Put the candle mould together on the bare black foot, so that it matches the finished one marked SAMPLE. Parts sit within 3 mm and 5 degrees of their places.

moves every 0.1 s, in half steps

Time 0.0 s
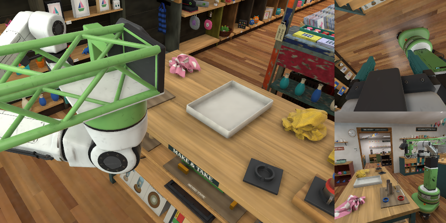C537 R417628437500600500558500418094e381605372

hold
R500496500
R500488500e500488500
R500474500e500474500
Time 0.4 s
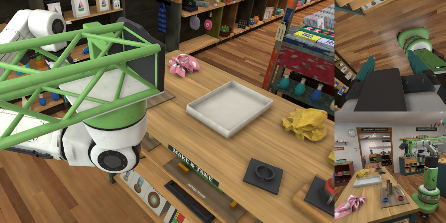C537 R417626437500600500558500418094e382604372

R500462500e500462500
R500454500e500456500
R500452500e500456503
R500452500e500456503
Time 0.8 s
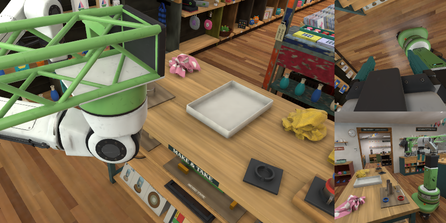C537 R416616437500600500558500418094e382595372

R500454500e500456500
R501458499e500460500
R501462499e500464500
R500464500e500464500
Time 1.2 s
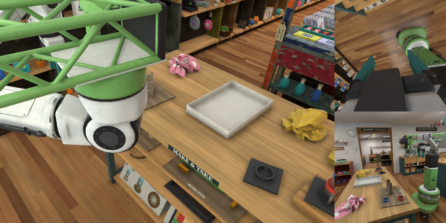C537 R417607437500600500558500418094e382586372

R500466500e500464500
R500458500e500458500
R500456500e500456500
R500458500e500458500
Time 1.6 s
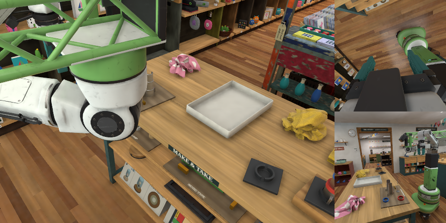C537 R416598437500600500558500418094e382577372

R500460500e500460500
R500460500e500460500
R500460500e500460500
R500460500e500460500
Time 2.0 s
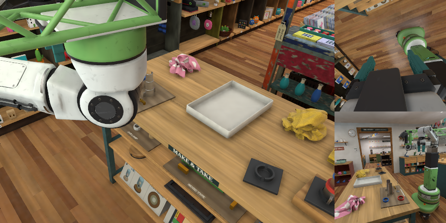C537 R416591437500600500558500418094e382569372

R500466500e499464499
R501476499e498472496
R501488499
hold
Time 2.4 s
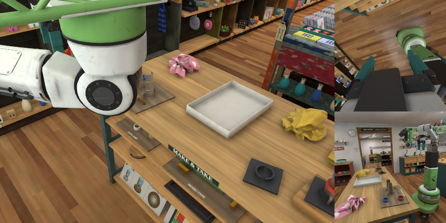C537 R417585437500600500558500418094e381563372

hold
hold
hold
hold
B502505500
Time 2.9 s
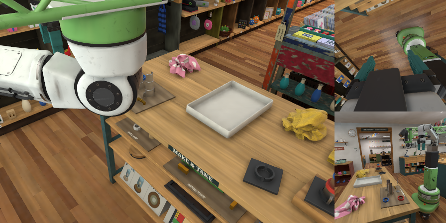C537 R417585437500600500558500418094e381563372

B505514500
B508525500
R499500501 B511535500
B514543500
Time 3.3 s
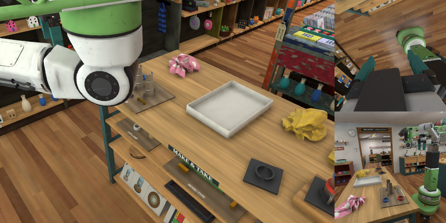C537 R413585448500600500558500418094e378563383

B517550501
B518553501
B517553500
B517551500
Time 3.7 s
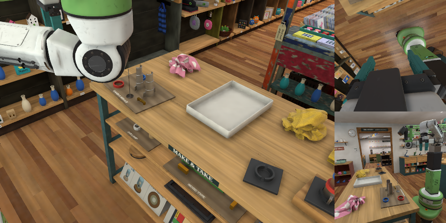C537 R406585471500600500558500418094e371563405

B516546500
B513539500
B509529500
B506518500
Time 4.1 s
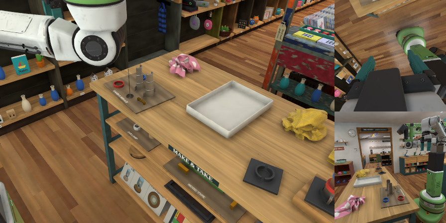C537 R401586488500600500558500418094e366563423

hold
hold
hold
hold
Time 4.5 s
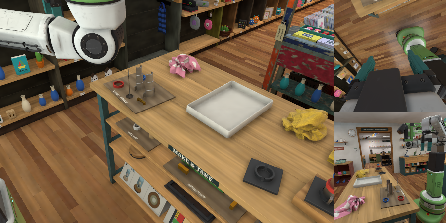C537 R400585490500600500558500418094e366563425

hold
hold
hold
R519504509500500500460e502482507
R538512521500500500460e504468517
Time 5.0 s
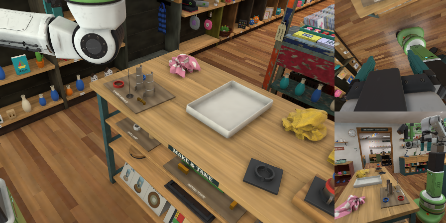C537 R401585490500600500558500419094e366561425

R560524532500498500460e507448525
R574534540e513438539
R579544541500496500500e517464559
R579552541501492499460e518498570
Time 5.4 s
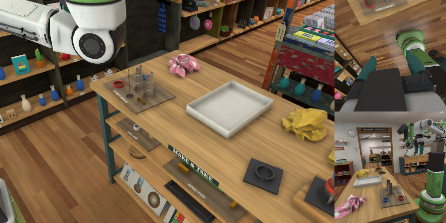C537 R414591497499600499559500419084e368551434

R577558540501490499460e519516574
R574562540501490499460
R570568539501490499464
R568570538501490499500
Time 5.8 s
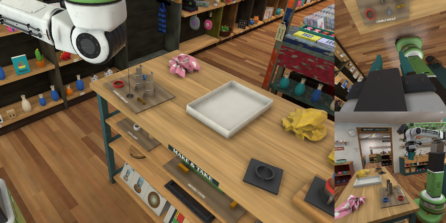C537 R430605506500600499564500424048e373556450

R568570535500488500500e530530568
R567572534500488500500
R565572535501488501500
R565572535503488500500
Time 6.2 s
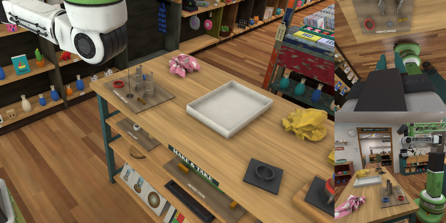C537 R447622515500600499572500430026e381564466

R564572534501488499500e544560556
R555570531500490500500e541556548
R536560519500494500500e530540530
R517546508
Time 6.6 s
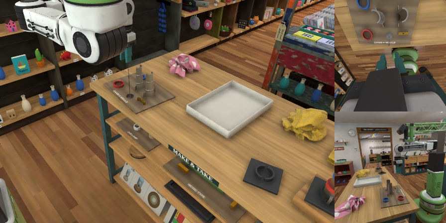C537 R458637521500600499577500436026e389575476

R504524501
R500508500
hold
hold
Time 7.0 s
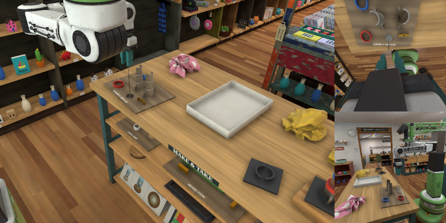C537 R458640522500600500577500436026e390577476

hold
hold
hold
R500498500
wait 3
R502514504
R505532510
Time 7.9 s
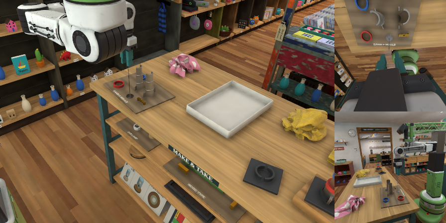C537 R458641522500600500577500436026e390577476

R505544510
R503550508
R503550506
R501546501e507522501
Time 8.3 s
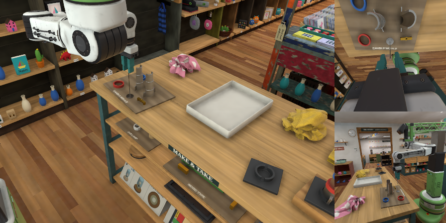C537 R459650524500600499577500436026e392584477

R501538499e503514500
R500532500
R500520500
hold
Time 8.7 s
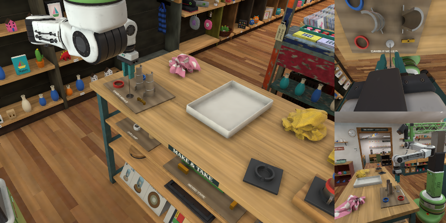C537 R459659524500600500577500436026e393587477

hold
R500498500500500500474
hold
R500500500
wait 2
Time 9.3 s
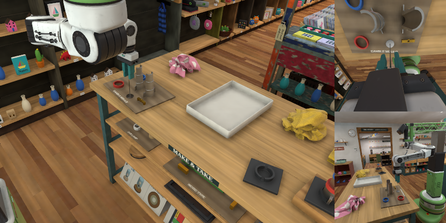C537 R459659524500600500577500436020e393587477

hold
hold
hold
hold
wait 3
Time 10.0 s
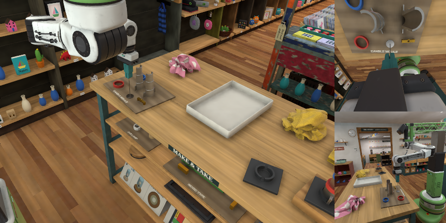C537 R459659524500600500577500436002e393587477

R501476499
R503450497
R512424487500498500500
R527412473500496500500e499454510
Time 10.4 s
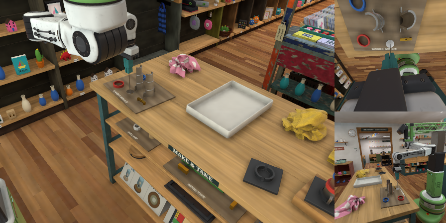C537 R461649523500600500577500436002e392582477

R547418457500494500500e508454518
R564436442500492500500
R576456431500492500500
R580470427500492500500
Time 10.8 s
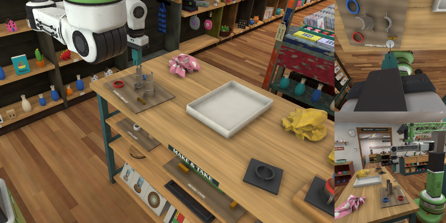C537 R473635511500600501580501440002e396575482

R583486424499490499500e552498541
R583494424499490499500
R581496422499492499500
R581496422500492500500
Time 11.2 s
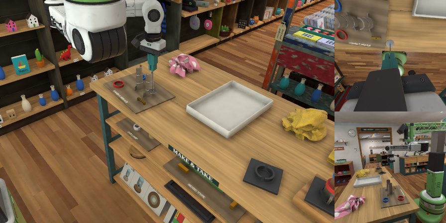C537 R489633497500600500584500445002e409576492

R583496424500490500500e593522546
R584498422499490499500
R584498422499490499500
R583496424500490500500
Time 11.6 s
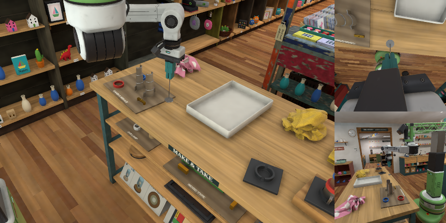C537 R509632478500600500588500452002e430580501

R583496424500490500500
R583496424500492500500e627504518
R583498424499492499500e629500506
R583498424499490499500e630500496
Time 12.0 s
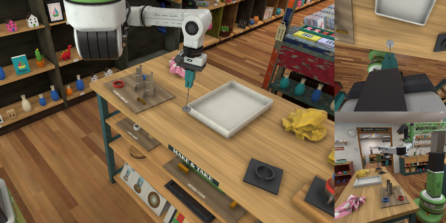C537 R527632462500600500591501458002e458581505

R581496422499490499500
R583496424500490500500
R583496424501490499500
R584496422500492497500e618494462
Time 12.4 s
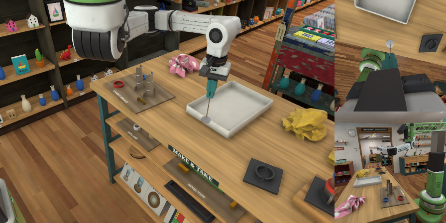C537 R545631445499600500594501465002e486582501

R581496422499492499500
R581496422500490500500
R583498424500490500500
R583498424500492497500e592494437
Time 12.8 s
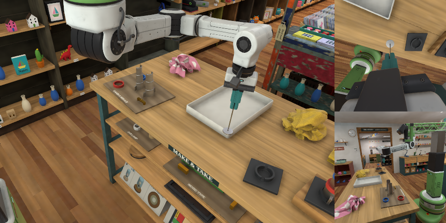C537 R563631429499600500596501472002e509582490

R583498424500492497500e586486435
R583498424499490499500
R581508425499490499500
R579520428501492499500
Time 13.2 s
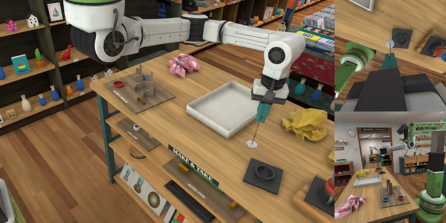C537 R579631414499600500598501478002e527580474

R566548439501492499500e552516428
R553568453e533528443
R530568476e515532465
R511554491499498499500e502524489
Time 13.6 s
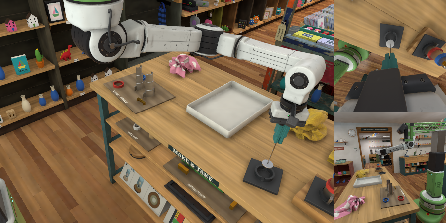C537 R592643402499600500598501482002e536585462

R501530501e497514500
R500510503
hold
hold
hold
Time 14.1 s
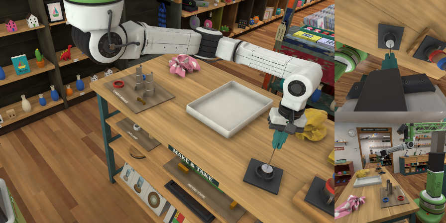C537 R592647402500600500599500483002e535587461

R502510507
R505522513
R503532511
R502532507
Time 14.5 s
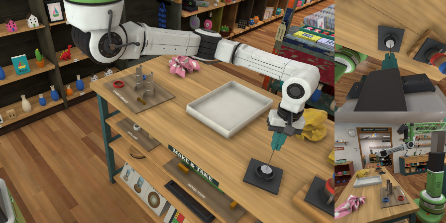C537 R593652404500600500599500483002e534589462

R500528506
R500522503
R500516500
R500512500
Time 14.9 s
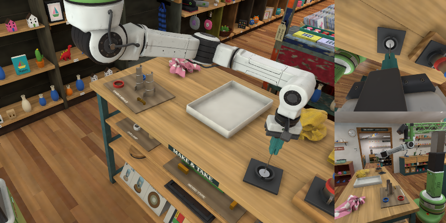C537 R593656404500600500599500483002e534592461

hold
hold
hold
R499498499500500500520
hold
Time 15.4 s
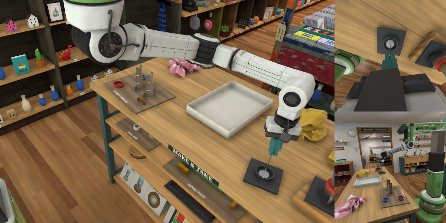C537 R593658404500600500599500483002e534593461

hold
hold
R500500500
hold
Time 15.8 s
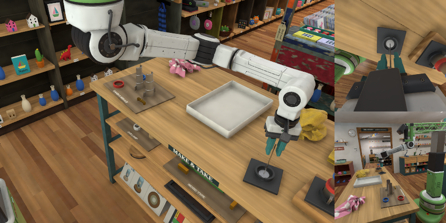C537 R593658404500600500599500483022e534593461

R502490507
R502472518
R496454537500498500534e490472529
R486446557500494500500e477470546
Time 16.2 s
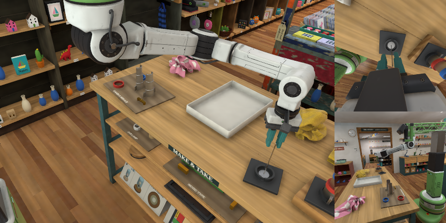C537 R593652408500600500599500484022e532590464

R465454571500490500500e459478563
R443476578500486500500e443492572
R430494580500482500500
R425500580500480500500
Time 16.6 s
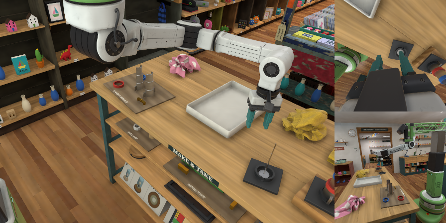C537 R580646427501600500600499496053e520588479

R425500580501480501500e417510565
R426500579501482501500e415500561
R426500579500482503500e411498557
R425498580499480501500
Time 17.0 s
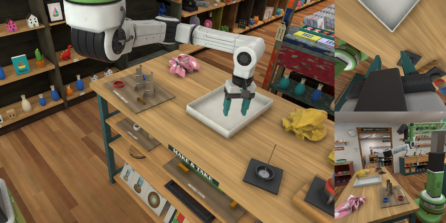C537 R564646444500600500600500510056e501589493

R425498580500480500500
R425500580501482501500
R425500580500482503500e398496532
R425500580499480501500e395492526
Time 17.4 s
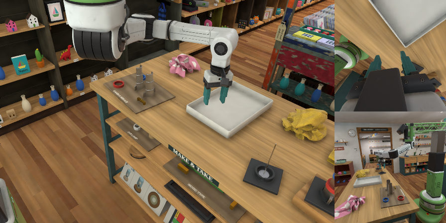C537 R548646461500600500597500524056e479590501

R425498580500480500500e395494518
R426498579501480501500e396498511
R426500579501480501500e398494505
R425500580500482500500e399494498
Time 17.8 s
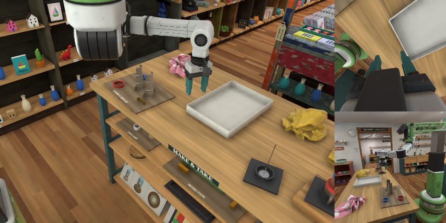C537 R534646476500600500593500537056e456589504

R425498580500482500500e401490494
R426498579500480500500
R426500579500480500500
R426498582500480500500
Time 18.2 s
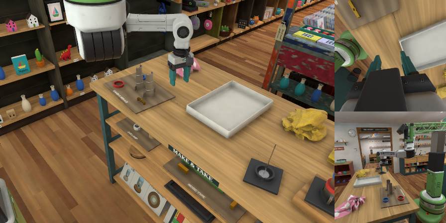C537 R515646495501600500586499551056e435588501

R426498582501482501500e427488480
R425498580500482503500e432484479
R425500580499480501500e439488478
R426500579500480500500e445492477
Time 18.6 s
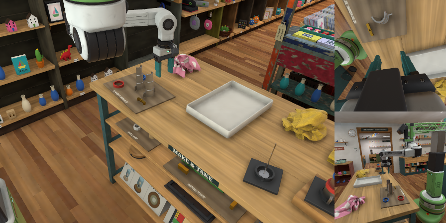C537 R501646511500600499579500561056e420586496

R427502577501482501500e452494478
R430504574501482501500e461494481
R445512558500484500500e475500486
R468526533
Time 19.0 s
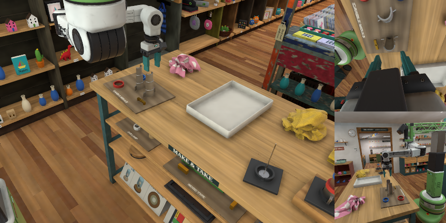C537 R486648527500600499570500572056e412585492

R488526513
R496514504
hold
hold
hold
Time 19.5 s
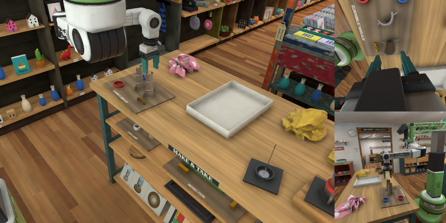C537 R485651528500600499570500572056e411587491

R501512499500502500500
R501526499500504500500
R501536499500504500500
R501538499
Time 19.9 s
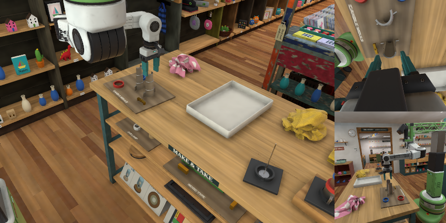C537 R485655528500600499571500570056e412590491

R501536499
R500528500
R500516500
hold
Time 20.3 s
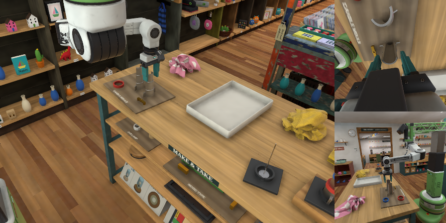C537 R485662528500600499572500570056e413593490

hold
R499498499500500500476
hold
R500500500
hold
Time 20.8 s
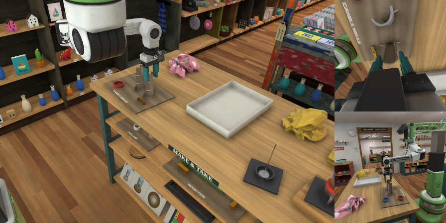C537 R485662527500600500572500570044e413593490

hold
R500502500
hold
R500502500500500500492
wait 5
R500480500e496482504
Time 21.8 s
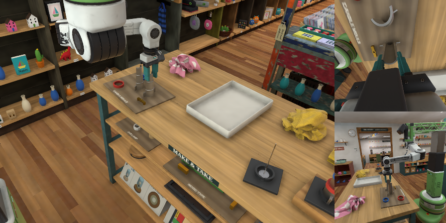C537 R485662527500600500572500570038e413593490

R501454499500502500500
R507424493500508500500
R515408481500514500500
R527412470500522500500e505448515
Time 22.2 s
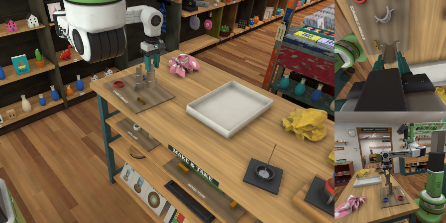C537 R488645525500600500577500564038e412586492

R536432460500532500500
R542456454500536500500
R541474451500536500500
R541486451500538500500
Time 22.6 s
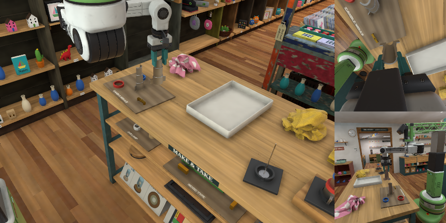C537 R496637515500600500591500542038e415579495

R543494453500538500500
R543496453500536500500e532496515
R541498451500536500500e532494515
R540498453500538500500e535494515
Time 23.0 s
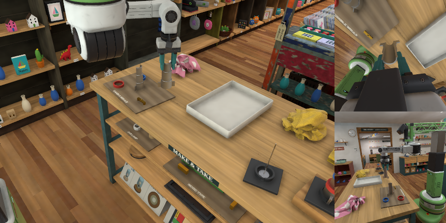C537 R505637505500600500599500515038e422579499

R540498453500538500500e540498515
R543496453500536500500e540500515
R543496453499536499500e543496515
R543496453499536499500
